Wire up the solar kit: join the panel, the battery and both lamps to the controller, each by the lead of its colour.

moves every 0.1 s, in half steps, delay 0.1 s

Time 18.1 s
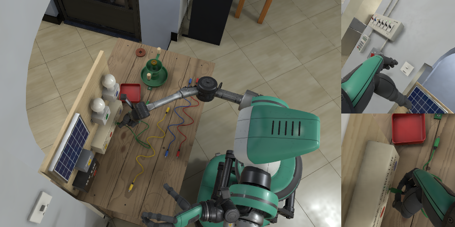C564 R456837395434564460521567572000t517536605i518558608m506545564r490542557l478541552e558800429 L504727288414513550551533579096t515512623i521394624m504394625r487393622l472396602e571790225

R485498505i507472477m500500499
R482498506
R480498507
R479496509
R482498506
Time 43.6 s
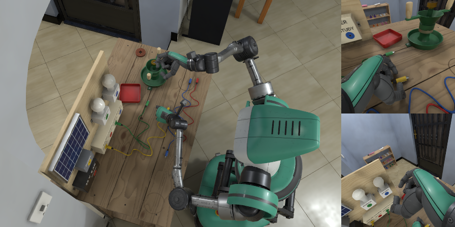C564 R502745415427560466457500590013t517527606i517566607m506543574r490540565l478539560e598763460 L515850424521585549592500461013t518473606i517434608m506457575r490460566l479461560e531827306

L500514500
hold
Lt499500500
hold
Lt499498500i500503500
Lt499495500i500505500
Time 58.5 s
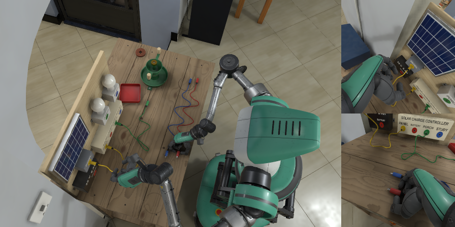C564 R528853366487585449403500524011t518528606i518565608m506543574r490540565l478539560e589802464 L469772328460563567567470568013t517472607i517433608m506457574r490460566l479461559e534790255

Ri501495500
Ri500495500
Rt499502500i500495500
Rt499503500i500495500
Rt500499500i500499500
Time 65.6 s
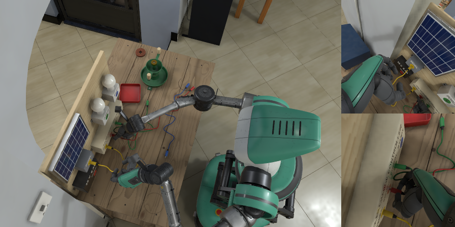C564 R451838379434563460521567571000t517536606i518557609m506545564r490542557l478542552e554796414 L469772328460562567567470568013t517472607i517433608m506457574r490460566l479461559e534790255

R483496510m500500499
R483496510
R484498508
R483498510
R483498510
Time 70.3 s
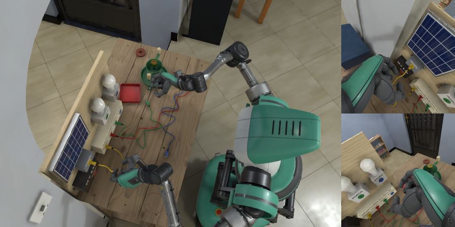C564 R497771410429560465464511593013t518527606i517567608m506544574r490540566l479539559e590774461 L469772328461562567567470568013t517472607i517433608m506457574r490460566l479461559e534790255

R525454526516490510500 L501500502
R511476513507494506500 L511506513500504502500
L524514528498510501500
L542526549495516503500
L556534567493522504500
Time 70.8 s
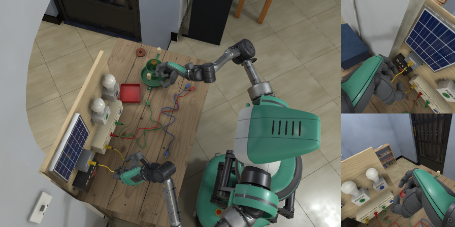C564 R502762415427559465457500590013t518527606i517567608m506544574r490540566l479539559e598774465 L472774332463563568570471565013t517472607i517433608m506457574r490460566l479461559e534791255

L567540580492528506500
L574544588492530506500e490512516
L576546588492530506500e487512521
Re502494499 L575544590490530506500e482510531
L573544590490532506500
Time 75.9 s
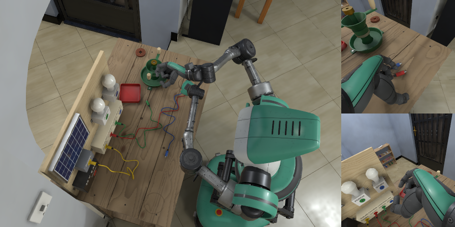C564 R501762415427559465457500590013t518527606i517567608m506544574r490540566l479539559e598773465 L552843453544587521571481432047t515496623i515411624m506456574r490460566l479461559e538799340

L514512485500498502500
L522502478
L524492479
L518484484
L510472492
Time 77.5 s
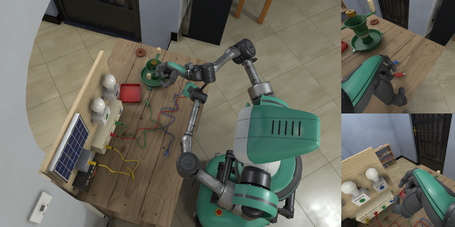C564 R501762415427559465457500590013t518527606i517567608m506544574r490540566l479539559e598773465 L554841448543587524568486428027t517483608i516425608m506456574r490460566l479461559e535798335

L482504500510510502500t501495499i501505500
L482504500510508502500i500504500
L482504500509508504500
L482504500509510504500t499499500i500502500
L482504500510510502500t500497500
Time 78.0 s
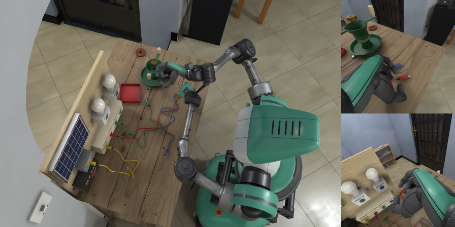C564 R501762415427559465457500590013t518527606i517567608m506544574r490540566l479539559e598773465 L550842449543586527562494422017t517477607i517433608m506456574r490460566l479461559e533802331

L482504500510508502500
L484504498510508502500t500499499i500503499m500500499
Lt500499500i500501500m500500501
L496500499t500499499i500502499m499500500
L500500500t500499500i500499500m500500501
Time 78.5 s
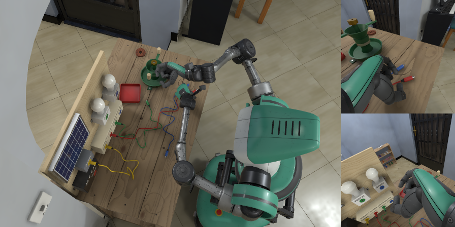C564 R501762415427559465457500590013t518527606i517567608m506544574r490540566l479539559e598773465 L546843449544585530557500418013t517474606i517434608m506457574r490460566l479461559e531805328

hold
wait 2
L512508511500502500500
L522518522500504500500
L525530525500504500500
L518536519500504500500e514512520
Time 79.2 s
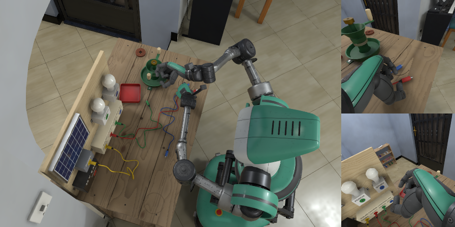C564 R501762415427559465457500590013t518527606i517567608m506544574r490540566l479539559e598773465 L548845451544585529556500417013t517473606i517434608m506457575r490460566l479461559e533806331

L510536511
L503530503
L500518498
hold
L500502500
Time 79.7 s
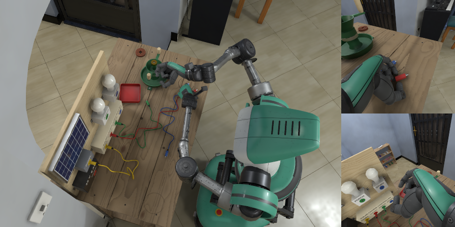C564 R501762415427559465457500590013t518527606i517567608m506544574r490540566l479539559e598773465 L551853453545585529554500416013t517473606i517434608m506457575r490460566l479461559e535809333

hold
Lt500500501
hold
Lt500498501i500502501
Lt500495500i500505500
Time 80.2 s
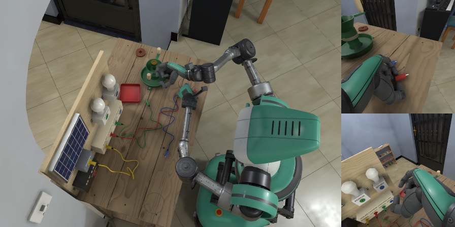C564 R501762415427559465457500590013t518527606i517567608m506544574r490540566l479539559e598773465 L550853453545585529554500416012t518473606i518434608m506457575r490460566l479461559e535809333

hold
Li501505500
Li501505500
Lt499498500i500505500
Lt499498500i500505500
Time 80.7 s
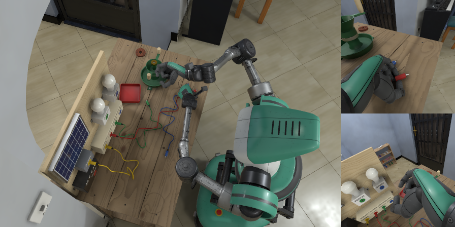C564 R501762415427559465457500590013t518527606i517567608m506544574r490540566l479539559e598773465 L550853453545585529554500416004t518468606i518440608m506457575r490460566l479461559e535809333

Li500499500
Lt500498499i501503499m500500499
Lt500495497i501506497m500500497r500500497l501499498
Lt500493497i501509496
Lt500493497m500500497r500500497l501499497
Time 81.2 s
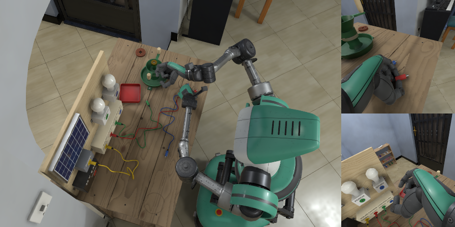C564 R501762415427559465457500590013t518527606i517567608m506544574r490540566l479539559e598773465 L550853453545585529554500416002t518466606i519443608m506457573r490460565l479461559e535809333

Lt501493497m500500497r500500497
Lm500500497r500500497l500500498
Lm500500497r500500497l500500498
L500498498
L497482497m500500497r500499497l500499498
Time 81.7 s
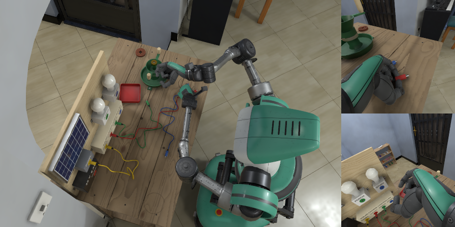C564 R501762415427559465457500590013t518527606i517567608m506544574r490540566l479539559e598773465 L550853453545585529554500416001t518466606i519443607m507456568r490460560l479460554e535809333

L490462491500498500500t500494498i501507497m500500497l500499498
L478444472501490494500t500497499i501504498m500500497l500499498
L467438447501482486500t500498499m500499498r499499499e465476442
L454448419501472478500t500497499r499498499e457484414
L446460401503464472500t500496498i501505497e458496391
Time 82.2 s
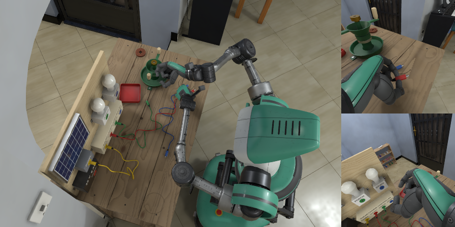C564 R502762415427559465457500590013t518527606i517567608m506544574r490540566l479539559e598773465 L545842446547582533561497421002t518466606i519443608m507456564r490459557l478459552e531806327

L440468389504458468500t501495498i501506497e465504381
L441468387502456466500t501494497m500500499r500499499e476504379
L443470388502458466500t501493497i501507496l500499499e487504382
L445470388502458467500i501508496e497504384
L443472388502458467500e506502388
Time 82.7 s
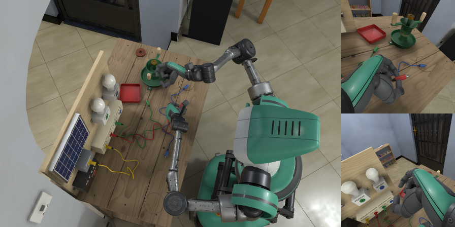C564 R501762415427559465457500590013t518527606i517567608m506544574r490540566l479539559e598773465 L530833419551567554583478449001t518466606i518443608m507455563r490457556l478458551e523805297

L443474388502458467500t501493496m500499500e514500390
L445476388502458466500e521496394
L445480388502456466500e529494398
L445482388502456466500e536492402
L445484388502458467500e543492407
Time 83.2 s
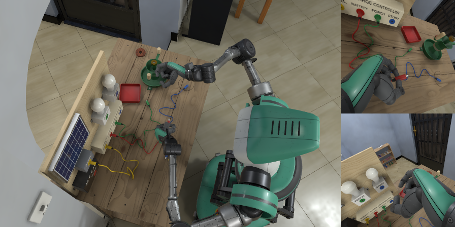C564 R501762415427559465457500590013t518527606i517567608m506544574r490540566l479539559e598774465 L515826391543552574587454482002t518466606i518444608m507455563r490457556l478458551e527805269

L447488388504458468500e547490415
L446492390504458468500e550488421
L446496390502458467500e550486430
L444498390502458467500
L446502390502456467500
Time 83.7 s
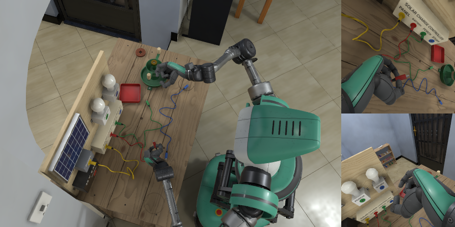C564 R501762415427559465457500590013t518527606i517567608m506544574r490540566l479539559e598773465 L501823363524540588571431512002t518466606i518444608m507455563r490457556l478458551e539802248

L448504391504456468500
L448504391504458468500t500494497i501507496
L448506393502458467500t500495498i501506497
L448506393502458467500t500497499i501504498
L447508395504458468500m500501501r500500501l501501501
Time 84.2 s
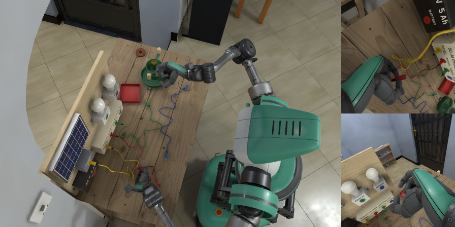C564 R501762415427559465457500590013t518527606i517567608m506544574r490540566l479539559e598773465 L486824335499534594540414532002t518466606i518444608m507455563r490457556l478458551e552799236

L442510398503458470500
L434510408501460471500m500501502r500501501
L412514448501470478500e463504526
L393522493501482486500
L390528531499492494500i501505497m500500499
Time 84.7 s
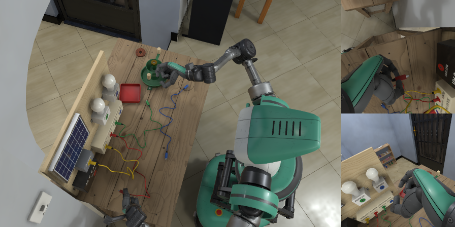C564 R502762415427559465457500590013t518527606i517567608m506544574r490540566l479539559e598773465 L466828314477535591506407537002t518466606i519443608m507456565r490458557l479459552e553798235

L401528552t501495497i501506496m500499499r500499499
L435526567t501494497m500499498l500500499
L467524570t501493497i501507496
L489520563i501508496
L496514550t500494497i501506496l500499500
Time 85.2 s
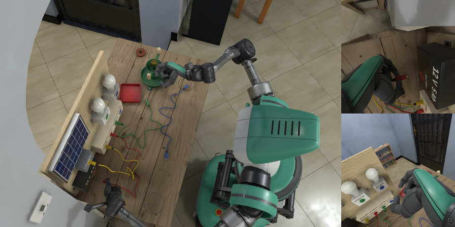C564 R501762415427559465457500590013t518527606i517567608m506544574r490540566l479539559e598773465 L448835328476536590503407538002t518466606i519444608m507455563r490457556l478459551e536803253

L499508529t500496498i501504498
Lt500497499i501503498m500500501
Li501504499r500500501l501501501
L502498500m500501502
L500498502i500505498
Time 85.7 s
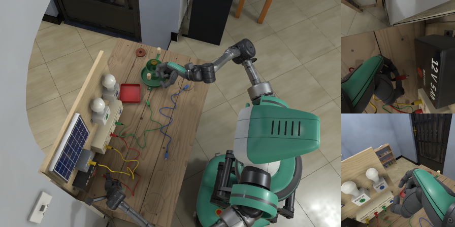C564 R501762415427559465457500590013t518527606i517567608m506544574r490540566l479539559e598773465 L448836333476536590504408538002t518466606i519443608m507455564r490457557l478459552e534804256

L488500505500498502500
L478500507
L473502508500496502500
L475500508e489494520
L480500507e489492518
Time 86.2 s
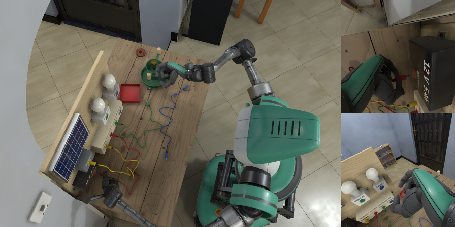C564 R501763415427559465457500590013t518527606i517567608m506544574r490540566l479539559e598773465 L443837335474536590504408538002t518466606i518443609m507456565r490457557l479459552e532804259

L485498505
L487500503
L487498503
hold
L496498501t501495498i501505497r500501500
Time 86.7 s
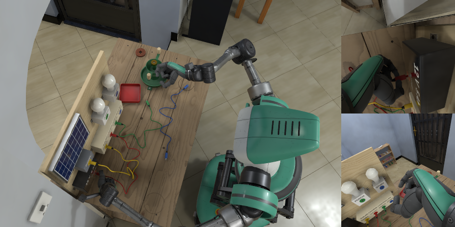C564 R501762415427559465457500590013t518527606i517567608m506544574r490540566l479539559e598774465 L440837336474536590504408538002t517466606i518443608m507456565r490457557l479459552e529803264

Li501506497m500500499
Lt501494498i501507497m500499499r500500499
L498498501501500502500t501491496i502510495
L498498501502502507500t503482490i504517489m500500501r499500500
L498498501503504511500t504474482i506525480
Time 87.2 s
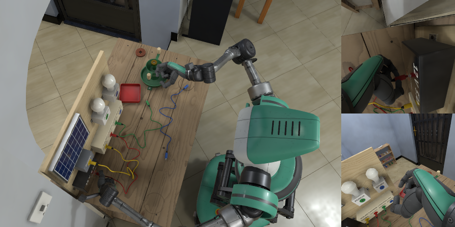C564 R502762415427559465457500590013t518527606i517567608m506544574r490540566l479539559e598774465 L439837336473535590505408538001t517465606i518443608m507455564r490458557l479459552e529803264

L495496503504504509500t505471479i507527477m500500499
L491496504r500499499l500499499
L488494505i507528476
L486494507500500502500
L484494506
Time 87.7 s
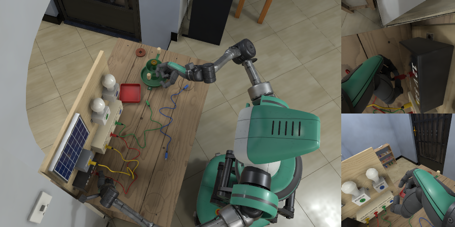C564 R502762415427559465457500590013t518527606i517567608m506544574r490540566l479539559e598774465 L439837336474532591510407536000t516463606i518442609m507455563r490457557l478458551e530804263

L484496506
L482494506
L480494507
hold
hold
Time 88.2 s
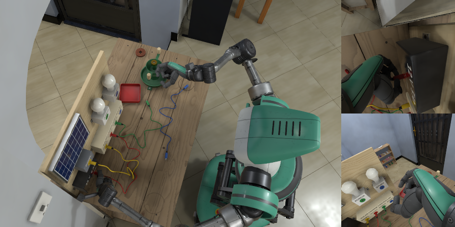C564 R502762415427559465457500590013t518527606i517567608m506544574r490540566l479539559e598774465 L437836337474533591510407536000t514462605i518441609m507455563r490457556l478458551e529804266

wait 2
L491496502t507477484i507528479m500500499r500500499
L496496501t506481487i506525483m500499498r500499498l500500499
L500498500t505485491i505522487m500499498l500499498
L504498499t504489494i503518491m500499498r500499498
L504496499t503493496i502513493
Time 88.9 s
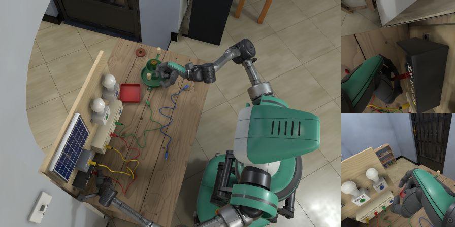C564 R501762415427559465457500590013t518527606i517567608m506544574r490540566l479539559e598774465 L437836337473533591510407536000t515463605i518441609m507454561r490456555l478458550e529804265

L504496501t503495497i502510495m500501500
L504496501t502495497i502508495m500501501r500500501l500501501
Lt501496498i501508496
Li501507496m500500502r500501502l501501502
Lt500497499i501506497m500500502
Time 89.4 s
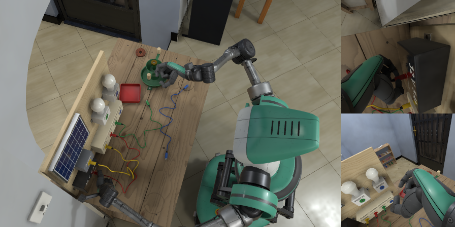C564 R501763415427559465457500590013t518527606i517567608m506544574r490540566l479539559e598774465 L438836337473532591510407536001t517465606i518442609m507455562r490457556l478458551e529804264

Lt500498499i501505498
Lt500499499i500502499m500500499r500500499l500500499
Lt500500499i500499500r500499499l499500499
Lt500501500
Lt500502500i500499499
Lt500503500i500498499
Lt500506500i499494499m500501502r500501501l501500501
Lt500506500i499491498m500501506r500504503l501501503
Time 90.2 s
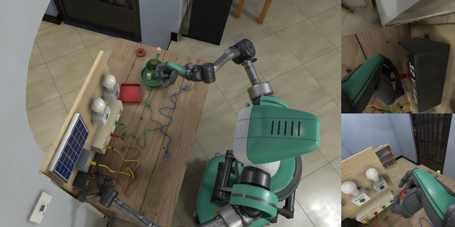C564 R501762415427559465457500590013t518527606i517567608m506544574r490540566l479539559e598774465 L438836337474532591511407536005t517467606i518439609m507455562r490456555l477458550e529804264

Li499494499r500503506l502503504
Li500498499m500500506r500501507l501501504
Li500501500m500500506r500500505l500501503
Lm500500506r500500504l500500502
L501498496i500501500l500500502
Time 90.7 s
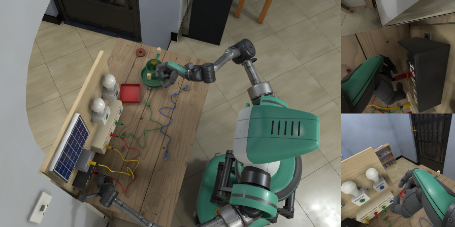C564 R501763415427559465457500590013t518527606i517567608m506544574r490540566l479539559e598774465 L438836337473532591511407536014t517473606i517432608m507456570r490459563l478460555e529804264

L508494483r500500502
L520486468l500500502
L535476455
L552466453500502500500l500500502
L580460468497504503500l501500501
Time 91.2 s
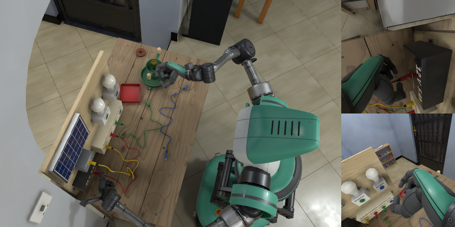C564 R501763415427559465457500590013t518527606i517567608m506544574r490540566l479539559e598774465 L442834331473532591511407536014t517473606i517433608m507456574r490460566l478461558e533804257

L604460488492508506500l501500501e557478425
L617476510487514513500e554478437
L619494527483520519500e549484450
L617508545478524522500
L608512557475526525500
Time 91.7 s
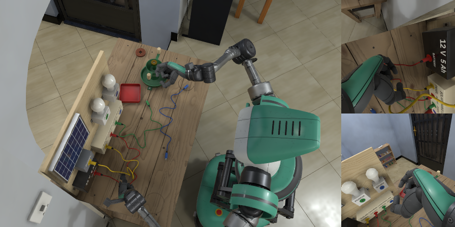C564 R502762415427559465457500590013t518527606i517567608m506544574r490540566l479539559e598773465 L467827329477538590522412543014t517473606i517433608m507456574r490460566l479461559e546799240

L588510570473528526500
L567512580471530528500
L548512590470530530500
L537512595470530530500e441504564
L526512597470530530500e438500578
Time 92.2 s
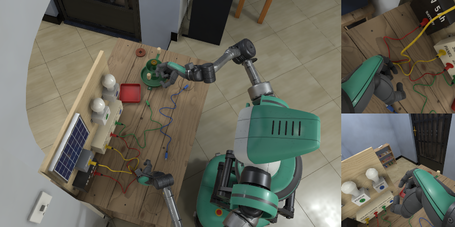C564 R502762415427559465457500590013t518527606i517567608m506544574r490540566l479539559e598773465 L489831346488555583553434552014t517473606i517433608m507456574r490460566l479461559e543800244

L519510599470530532500e438498588
L515512600470530532500e444500598
L511512599470528530500e451496601
L511510599470528530500e460492608
L511514599470528530500e467490605
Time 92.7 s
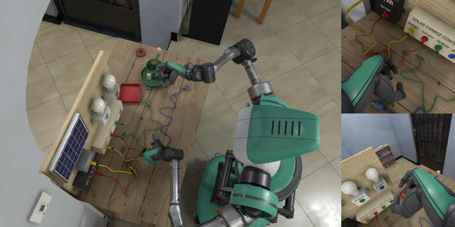C564 R501762415427559465457500590013t518527606i517567608m506544574r490540566l479539559e598773465 L494835371490573568581466547014t517473606i517433608m507456574r490460566l479461559e528800267

L511512593473528528500e476488599
L509510582475524525500e485488587
L508506562483518521500
L507504541488512514500
L504504519494506507500
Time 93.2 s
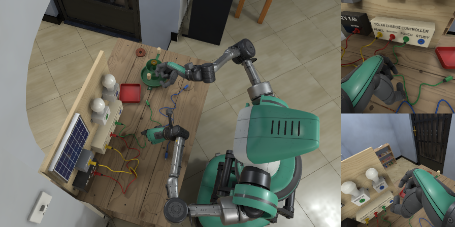C564 R501762415427559465457500590013t518527606i517567608m506544574r490540566l479539559e598773465 L496838393486584553595496532014t517473606i517433608m507456574r490460566l479461559e522797290

L501500506
hold
L500498498500500500500
B500499500
B501493503
B502481508
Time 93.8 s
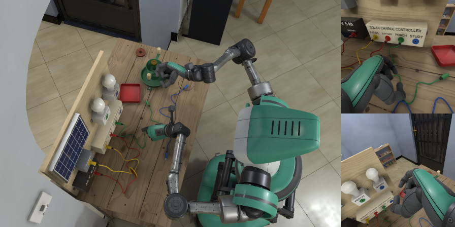C564 R501762415427559465457500590013t518527606i517567608m506544574r490540566l479539559e598773465 L496839395484585551596500529014t517473606i517433608m507456574r490460566l479461559e522797293

L501500504 B504466514
R503502511500500500500 B506453519
B507445522
B508440524
B508439525
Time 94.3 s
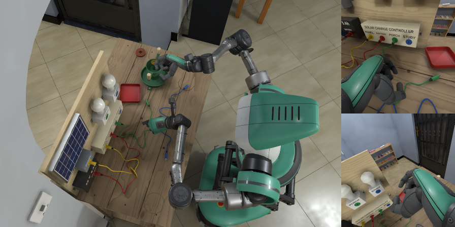C564 R501762427429560462453500588013t518527606i517567608m506544574r490540566l479539559e594773481 L496838407482585550594500534014t517473606i517433608m507456574r490460566l479461559e527797306

B508442524
B506448522
B505457517
B504470513
B502484506
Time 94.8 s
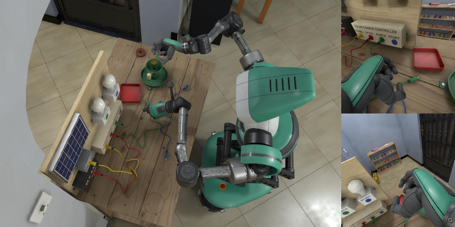C564 R498763445433559456445500584013t518527606i517567608m506544574r490540566l479539559e587773506 L495839425478585548591500542014t517473606i517433608m507456574r490460566l479461559e535797326

hold
hold
hold
hold
hold
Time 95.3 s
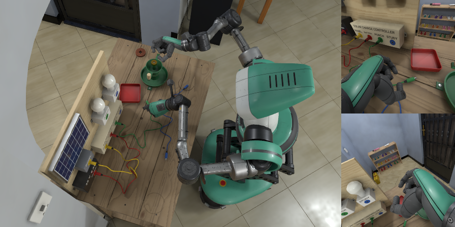C564 R498762446433560456445500583013t518527606i517567608m506544574r490540566l479539559e586773510 L495838426477585548590500543014t517473606i517433608m507456574r490460566l479461559e535797329

hold
R500498498
hold
hold
hold
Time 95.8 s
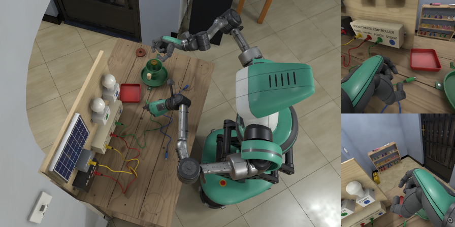C564 R498762447433560456445500583013t518527606i517567608m506544574r490540566l479539559e586773510 L495839427477585548591500543014t517473606i517433608m507456574r490460566l479461559e535797329

L492510508
L484524517
L477536525
L474540531500502500500
L478542523
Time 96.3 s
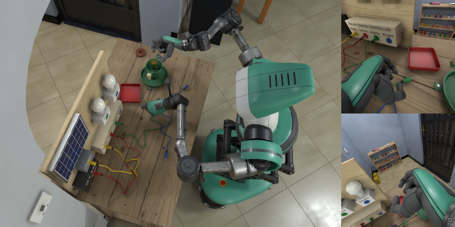C564 R498762447433560456445500583013t518527606i517567608m506544574r490540566l479539559e586773510 L492843430477585548591500542014t517473606i517433608m507456574r490460566l479461559e535799332

L487542513
L495536505e500512508
L500528502
L500514500
hold
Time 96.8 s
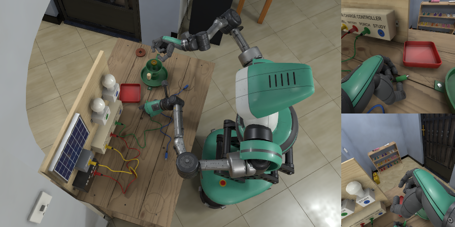C564 R497763447433560456445500583013t518527606i517567608m506544574r490540566l479539559e586774510 L489853433478585548591500542014t517473606i517433608m507456574r490460566l479461559e535804337

hold
hold
Lt500498501i500503501
Lt500495500i501505500
hold
Li501505500
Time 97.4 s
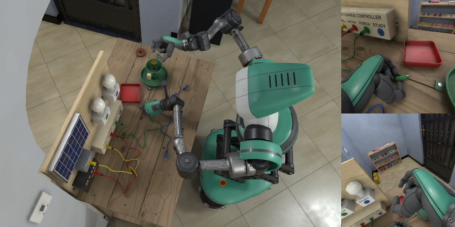C564 R498762447433560456445500583013t518527606i517567608m506544574r490540566l479539559e586773510 L489853433478585548591500542009t518470606i518437608m507456574r490460566l479461559e535804337

Li500505500
Lt499498500i500505500
Lt499498500i500505500
Lt500499500i501505500
Lt500498500i500503499
